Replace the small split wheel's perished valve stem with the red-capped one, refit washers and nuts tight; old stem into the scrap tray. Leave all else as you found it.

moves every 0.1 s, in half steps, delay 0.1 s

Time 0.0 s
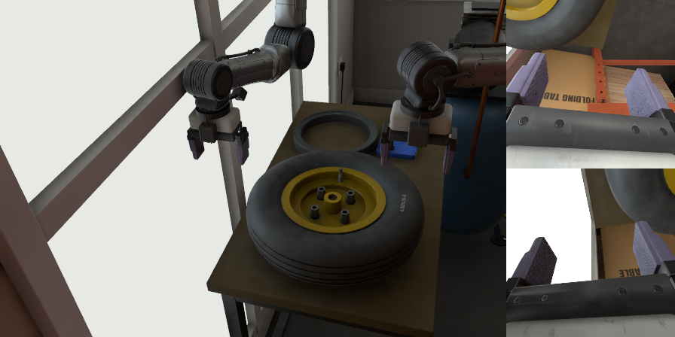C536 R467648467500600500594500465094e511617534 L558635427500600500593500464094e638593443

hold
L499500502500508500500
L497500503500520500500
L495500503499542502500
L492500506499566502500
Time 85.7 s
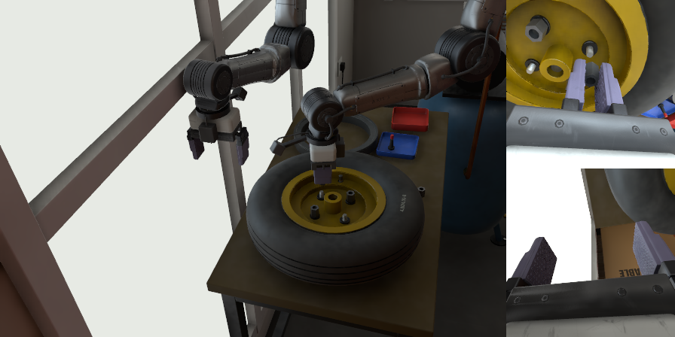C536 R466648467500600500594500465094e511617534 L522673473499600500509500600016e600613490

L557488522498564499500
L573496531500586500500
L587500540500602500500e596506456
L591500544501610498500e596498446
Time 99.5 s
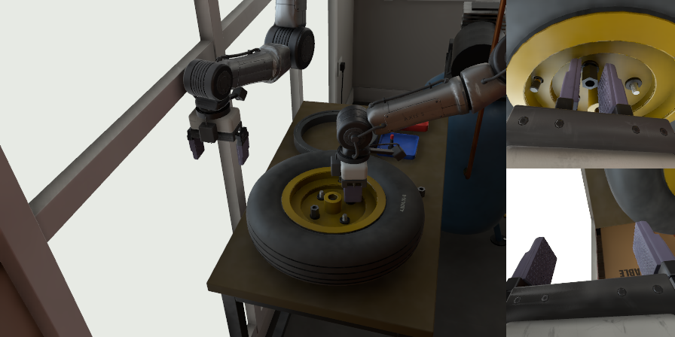C536 R467648467500600500594500465094e511617534 L538683467500600500476500403024e612604459

L497498500500626500500
L497500503500626500500
L497500503500626500500
L500500503500626500500
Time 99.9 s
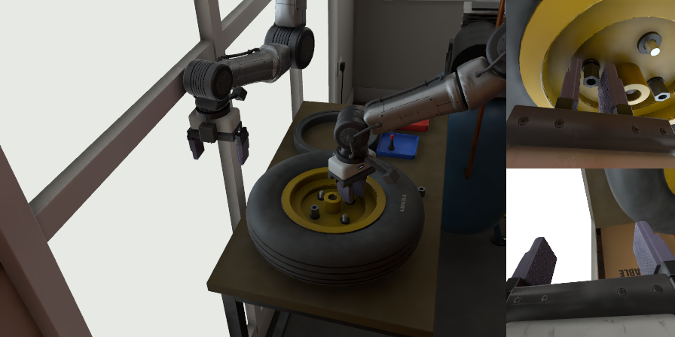C536 R466648467500600500594500465094e511617534 L537683467500600499409500458024e606596451

L500498503500626500500e468462470
L503498503501626498500
L501500498501626498500
L500500497500626500500
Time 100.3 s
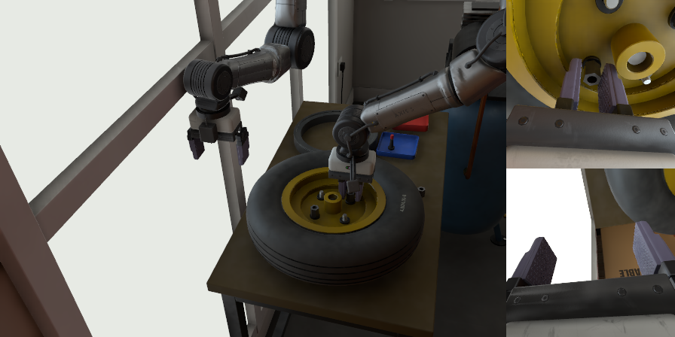C536 R467648467500600500594500465094e511617534 L537683467500600500411500545024e600589445

L500500497500626500500
L497498500500618500476
L496500499500576500500
L498500499
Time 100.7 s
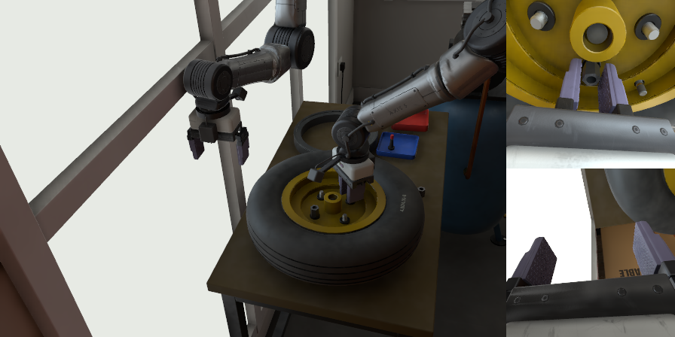C536 R467648467500600500594500465094e511617534 L537683467500600500478500597024e593583442

hold
L500500500500500500500
hold
L500500500500492500500
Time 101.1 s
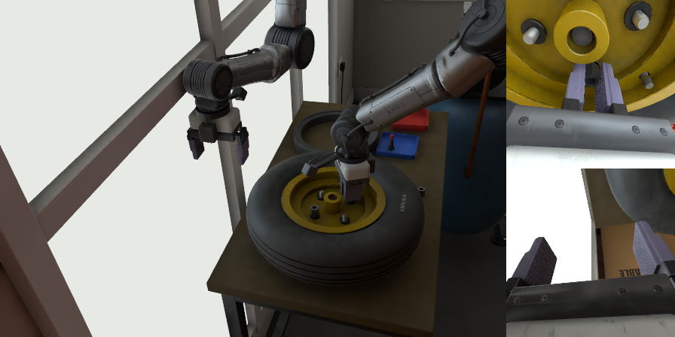C536 R466648467500600500594500465094e511617534 L537683467500600500491500600016e592582442

L500500500500452500500e528524508
L500498500500408500500
L500498500500384500500
L500498500500378500500
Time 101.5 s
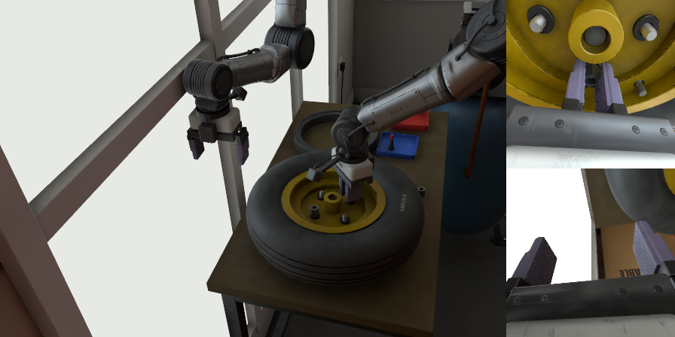C536 R467648467500600500594500465094e511617534 L537683467500600500460500592016e596586444

L500498500502378501500
L501498498502378501500
L501498498500378500500
L501498498500378500500
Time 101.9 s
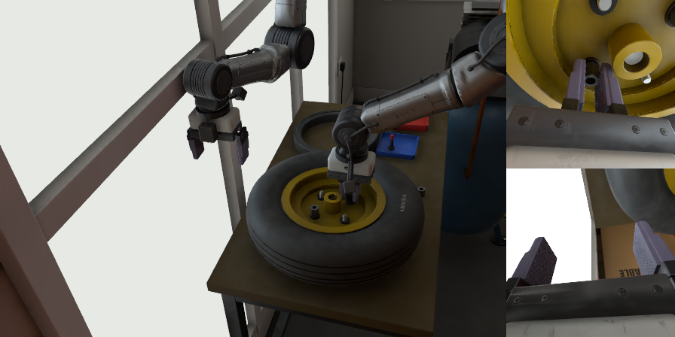C536 R466648467500600500594500465094e511617534 L537683467500600500404500529016e603593448

L501498498502378501500e526530528
L501500498502380501500
L501500498500378500500
L501500498500378500500
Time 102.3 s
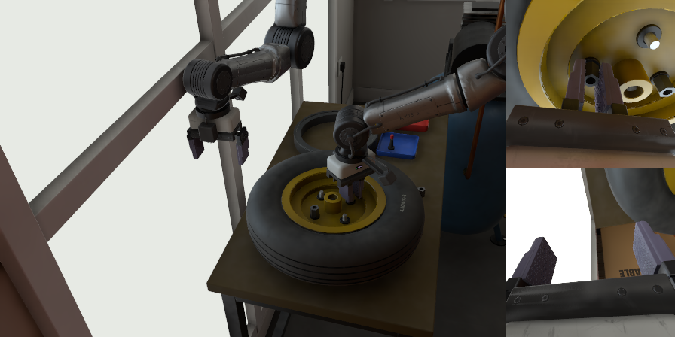C536 R466648467500600500594500465094e511617534 L537683467500600500416500446016e608600454

L501500498500378500500
L503500500500380500500
L503500500500380500500e515526541
L503500500500380500500
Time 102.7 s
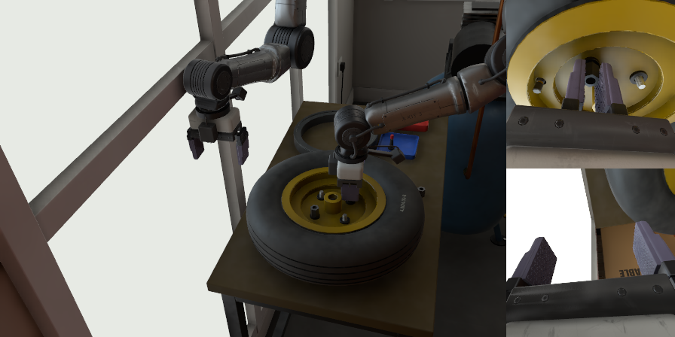C536 R466648467500600500594500465094e511617534 L537683467500600500486500401016e612606463

L503500500500378500500
L503500500500378500500
L503500500500380500500
L503500500500380500500e501518554
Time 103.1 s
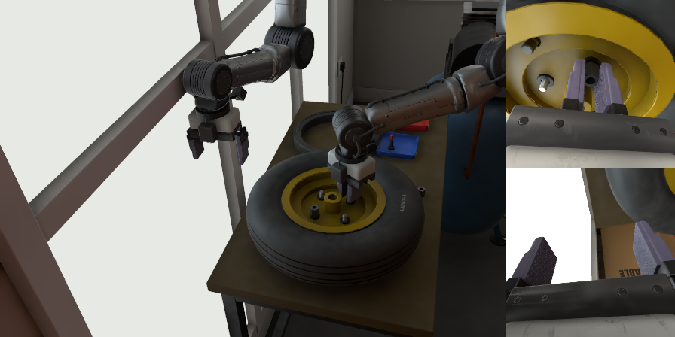C536 R466648467500600500594500465094e511617534 L537683467500600500566500425016e614611473

L503500500500378500500
L503500500500378500500
L503500500500378500500
L503500500500380500500e486510559
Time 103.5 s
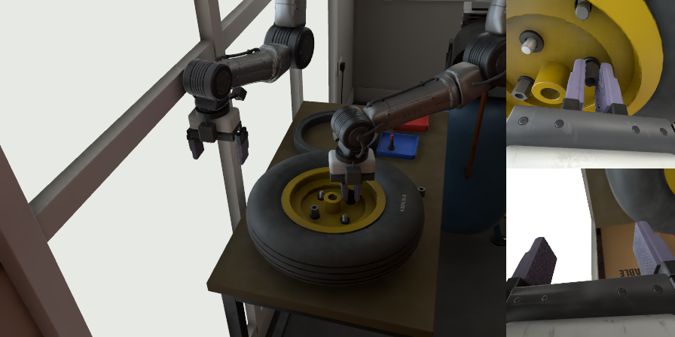C536 R466648467500600500594500465094e511617534 L537683467500600500600500502016e613615485

L503500500500382500500
L503500500500384500500e483504548
L503500500500382500500
L503500500500380500500e474498552
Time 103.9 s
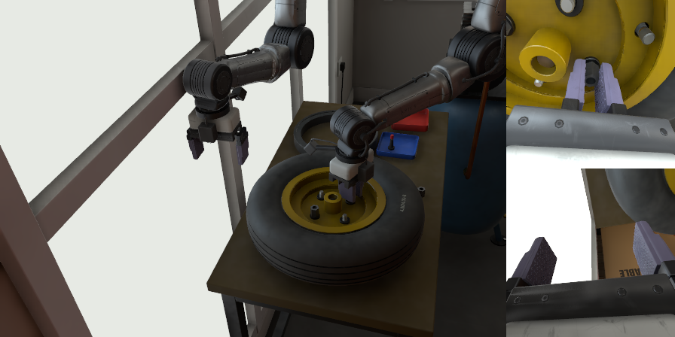C536 R466648467500600500594500465094e511617534 L537683467500600500565500576016e610617497

L503500500500380500500e479498540
L503500500500386500500e490498515
L503500500500422500500e500500500
L503500500500466500500
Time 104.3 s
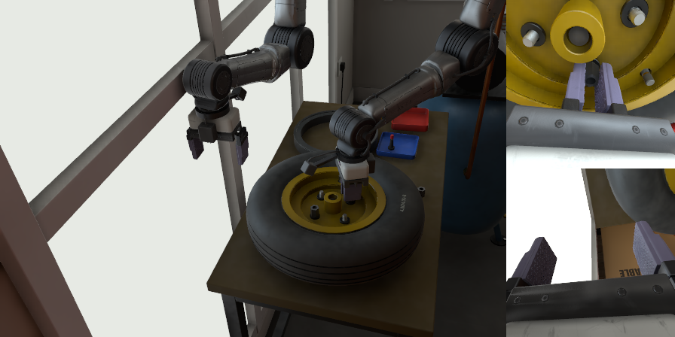C536 R466648467500600500594500465094e511617534 L537683467500600500487500599016e606616505

hold
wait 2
L503500500500502500510
L503500500500502500508
hold
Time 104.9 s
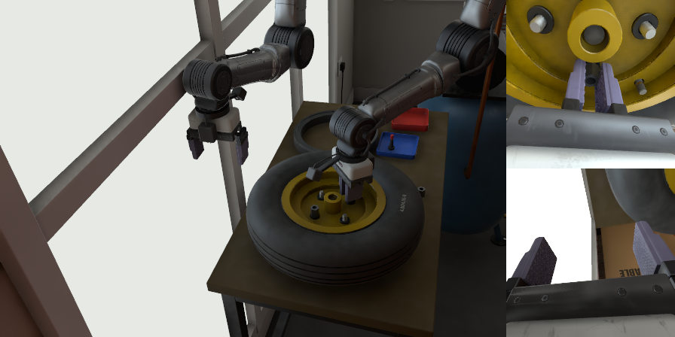C536 R466648467500600500594500465094e511617534 L537683467500600500471500596016e607616505

hold
L500500500
hold
L494498500500508500500
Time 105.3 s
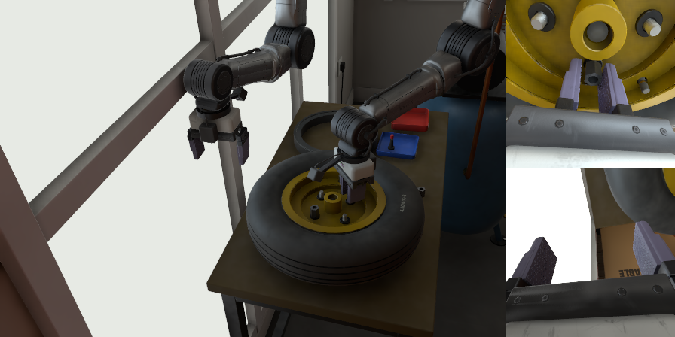C536 R467648467500600500594500465094e511617534 L537683467500600500472500596024e607616505

L500498500500550500500
L501500498500596500500e527504450
L503500497500622500500
L501500496500626500500
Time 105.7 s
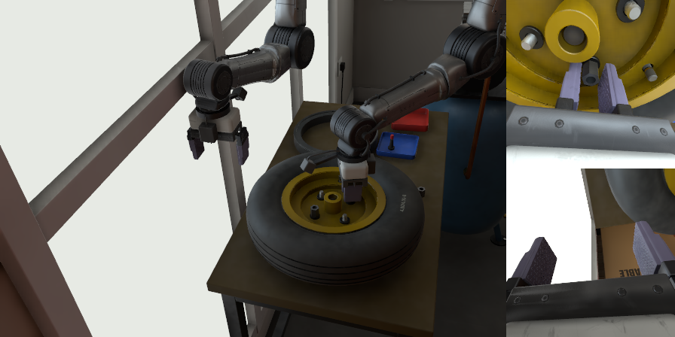C536 R467649467500600500594500465094e511617534 L537683467500600500516500599024e609617500

L497500500502626501500e520492430
L497500503500626500500
L499500502500626500500
L499500504501626498500e508482436
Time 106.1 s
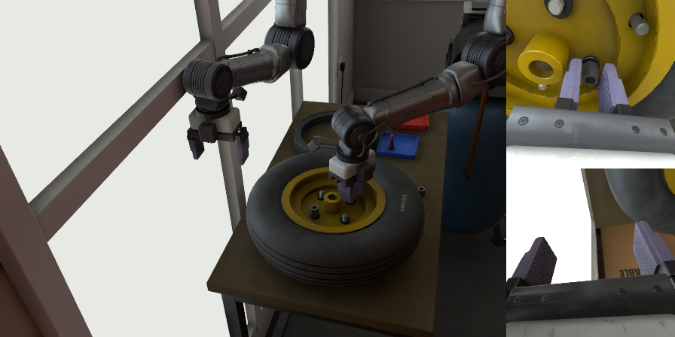C536 R467648467500600500594500465094e511617534 L537683467500600499587500549024e614615486

L500500503501626498500
L503500500500626500500
L503500500502626501500
L502500501502626501500e495472441
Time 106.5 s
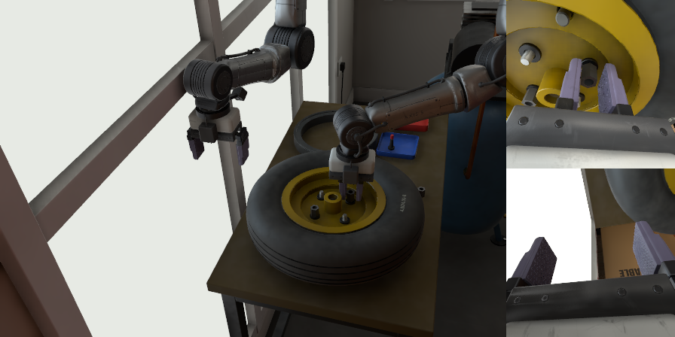C536 R467648467500600500594500465094e511617534 L537683467500600499593500463024e615612474

L501498498500626500500
L503498497500626500500
L501500498501626498500
L498500499500626500500e479468451
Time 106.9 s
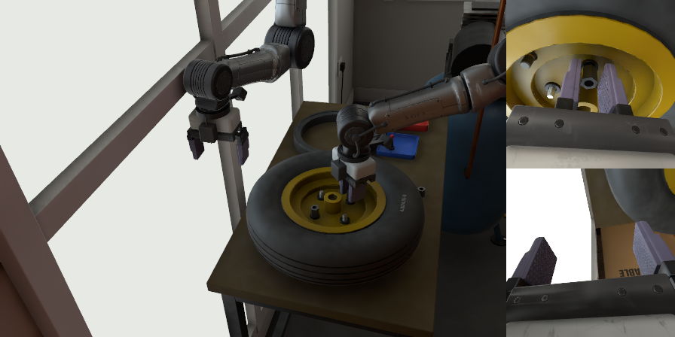C536 R467648467500600500594500465094e511617534 L538683467500600500528500404024e614606463

L497500497500626500500
L497498497500626500500
L496498499500624500500
L496500502500626500500
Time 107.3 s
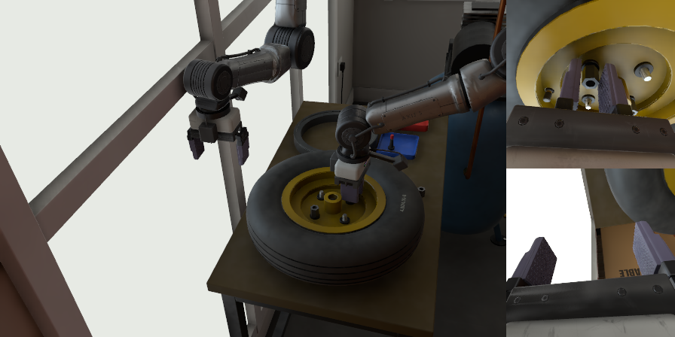C536 R467648467500600500594500465094e511617534 L538683466500600500443500418024e609599453

L497500503500626500500e466462469
L499500504500626500500
L499498502500626500500
L503500503500626500500
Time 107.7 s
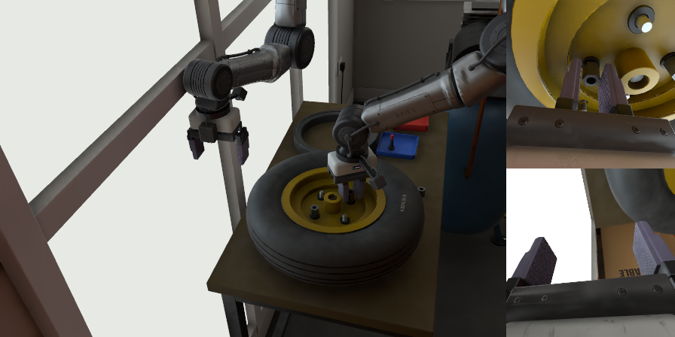C536 R466648467500600500594500465094e511617534 L537683467500600500400500494024e603592447

L502500501500626500500
L500500500500626500500
L497498497500626500500e459462483
L498498496500618500476
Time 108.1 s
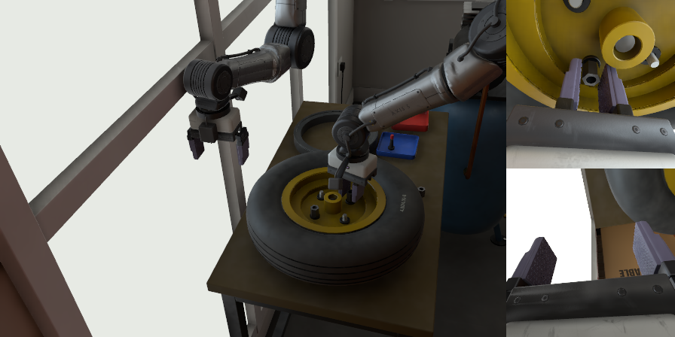C536 R467648467500600500594500465094e511617534 L537683467500600500433500574024e596585443

L500500497500576500500
L500500500500530500500
hold
L498500499500500500500
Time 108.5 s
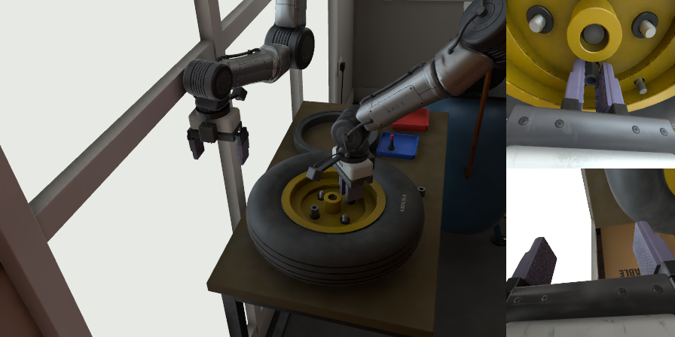C536 R467648467500600500594500465094e511617534 L537683467500600500472500596017e591581442

hold
L500500500500492500500
L500500500500450500500e531528510
L498500499500404500500
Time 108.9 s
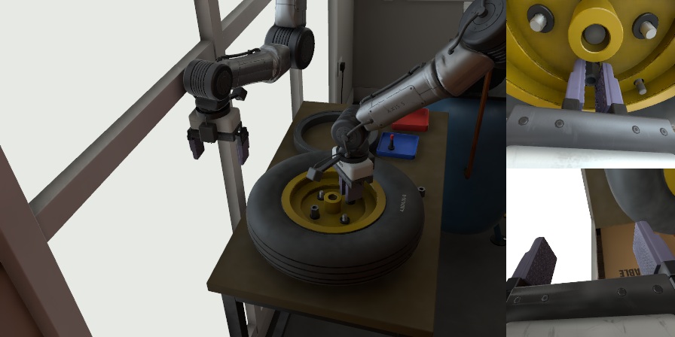C536 R467648467500600500594500465094e511617534 L537683467500600500467500594016e591581442

L498500499500380500500
L498500499500376500500
L500500497501374498500
L500500497501374498500
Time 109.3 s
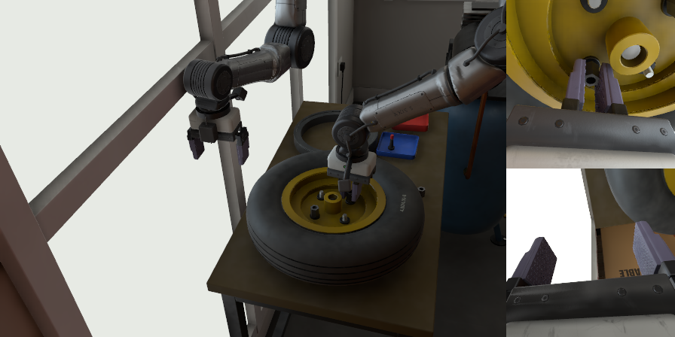C536 R467648467500600500594500465094e511617534 L537683467500600500408500539016e600589445

L501500498500374500500
L501500498500376500500
L503500497501376498500e526532528
L503500497500374500500
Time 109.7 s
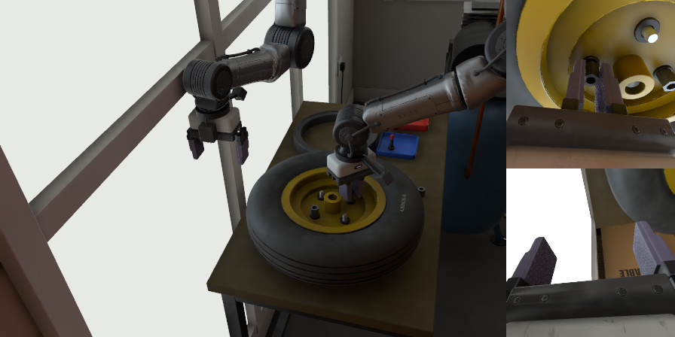C536 R466648467500600500594500465094e511617534 L537683467500600500412500453016e606596451

L503500497500374500500
L504500498500376500500
L504500498500376500500e520528538
L504500498502374501500
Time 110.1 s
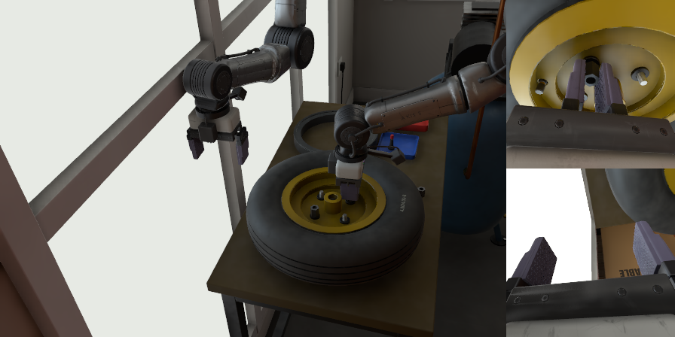C536 R466648467500600500594500465094e511617534 L537683467500600500480500402016e611603458

L504500498502374501500
L504500498500376500500
L504500501500376500500
L504500501500374500500e507522553
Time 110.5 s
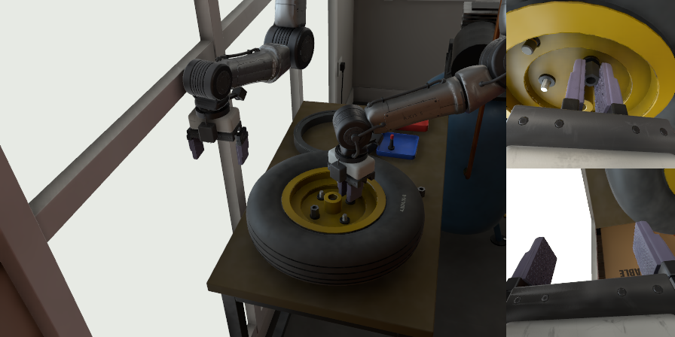C536 R466648467500600500594500465094e511617534 L537683467500600500555500417016e614609468

L504500501500374500500
L504500501500376500500
L503500500500376500500
L502500501500376500500e492516562
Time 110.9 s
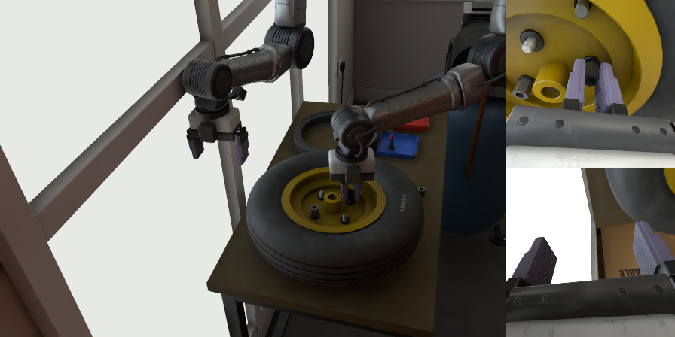C536 R466648467500600500594500465094e511617534 L537683466500600500600500501016e614613480

L502500501500374500500
L502500501500376500500
L502500501500374500500e480506564
L502500501500376500500
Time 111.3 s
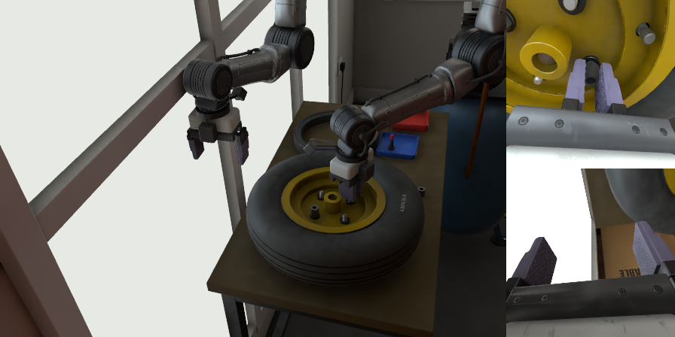C536 R466648467500600500594500465094e511617534 L537683467500600500562500578016e612616493

L500500500500378500500
L501500498500384500500e475496547
L501500498500424500500
L501500498500468500500
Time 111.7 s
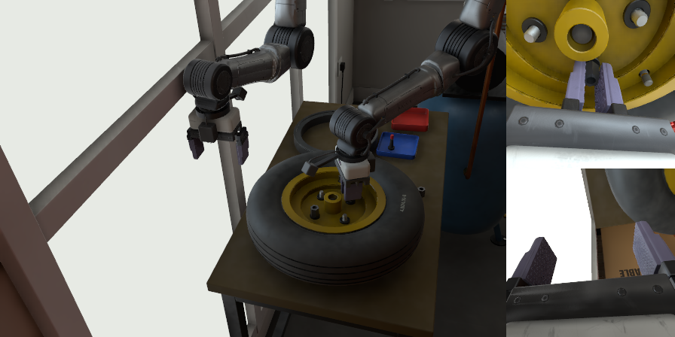C536 R466648467500600500594500465094e511617534 L537682467500600500483500599016e606616505

hold
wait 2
L501500498500502500510
L501500498500502500508
hold
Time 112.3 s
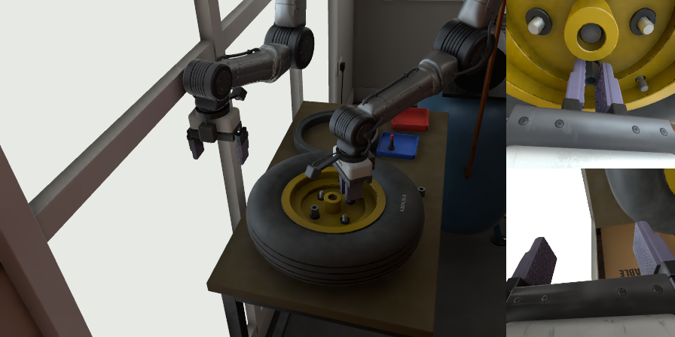C536 R466648467500600500594500465094e511617534 L537682467500600500477500597016e606616507

hold
hold
hold
L499500502500510500500
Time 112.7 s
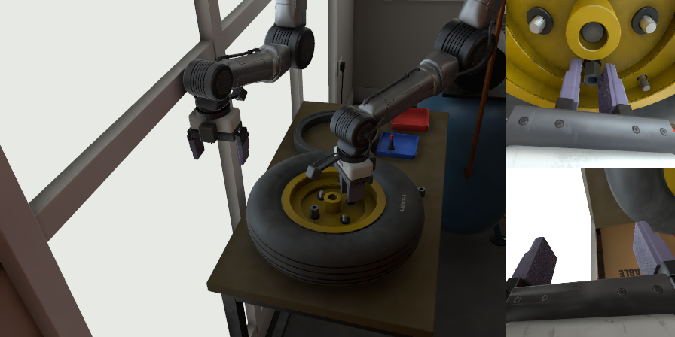C536 R466648467500600500594500465094e511617534 L537683467500600500477500597024e606616506

L500500500500550500500
L501500498500596500500e529504448
L503500497500620500500
L503500497500626500500
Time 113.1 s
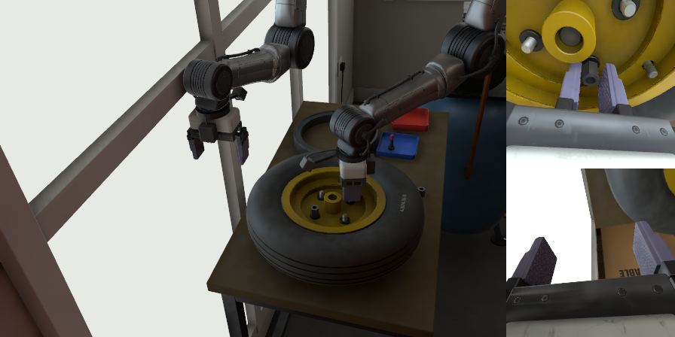C536 R466648467500600500594500465094e511617534 L537683467500600500522500598024e608616502

L497500500502626501500e523494430
L496500502500626500500
L500500500500626500500
L499500504502626501500e510484435
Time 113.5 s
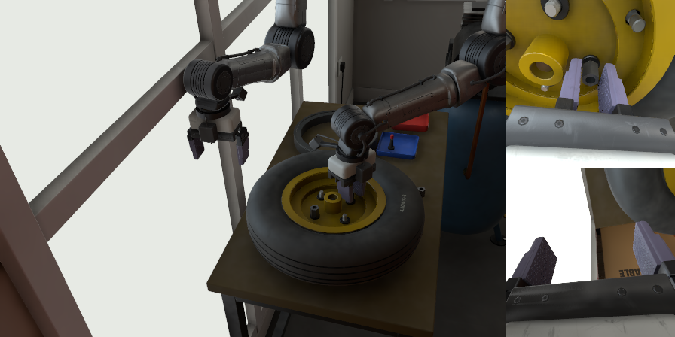C536 R467648467500600500594500465094e511617534 L537683467500600499590500544024e613616488

L500500503502626501500
L502498501500626500500
L502498501500626500500
L503500500500626500500e498474438
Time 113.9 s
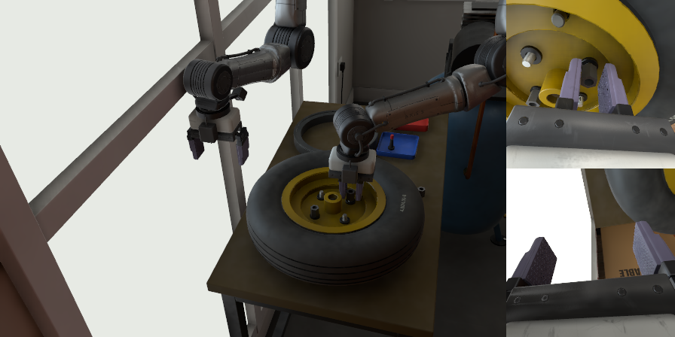C536 R467648467500600500594500465094e511617534 L537683467500600500590500457024e615612475

L503500497500626500500
L503500497500626500500
L498498499501626498500
L497500497500626500500
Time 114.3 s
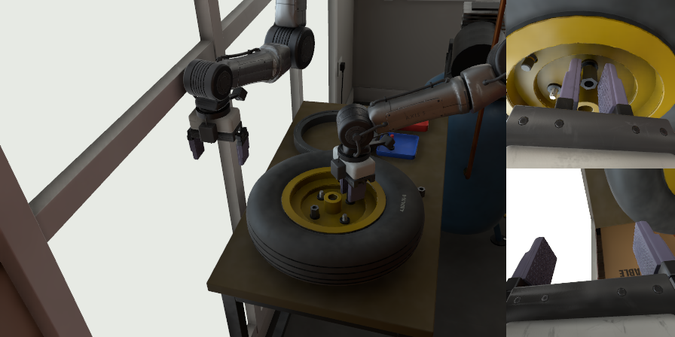C536 R467648467500600500594500465094e511617534 L538683467500600500523500403024e614607464

L495498496500626500500e476464451
L498500499500626500500
L497498500500626500500
L497500503500626500500
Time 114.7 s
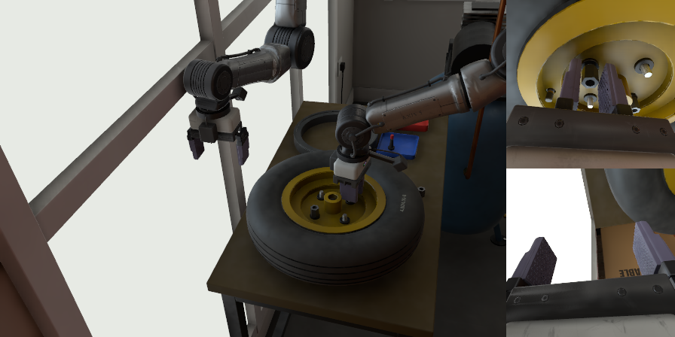C536 R466648467500600500594500465094e511617534 L537683466500600500438500422024e610600454

L497500503500626500500
L499500502500626500500e466462469
L500498503500626500500
L500498503500626500500
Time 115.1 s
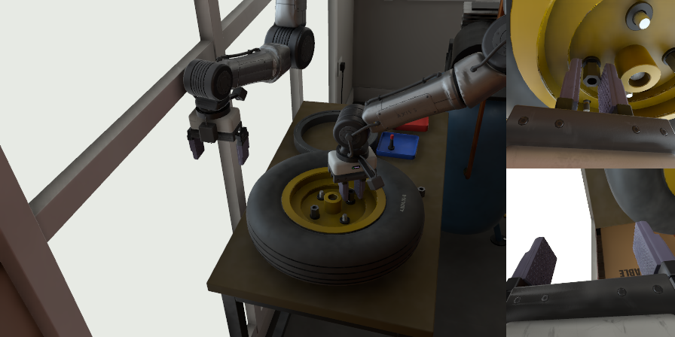C536 R467648467500600500594500465094e511617534 L537683467500600500400500500024e604593448

L502500501500626500500
L501500498500626500500
L500500497500626500500
L497500497500618500476
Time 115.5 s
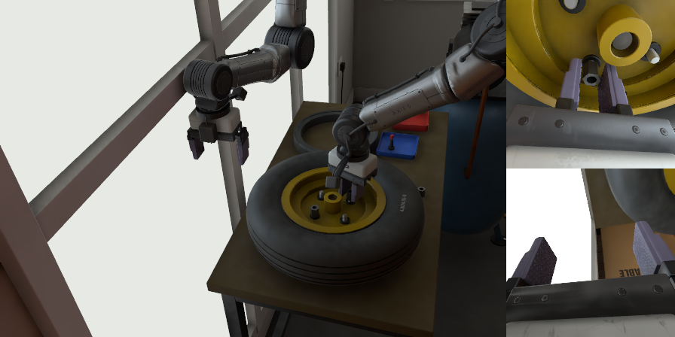C536 R467648467500600500594500465094e511617534 L537683467500600500437500578024e597586443

L498500499500576500500
L500500500500530500500
hold
L500500500
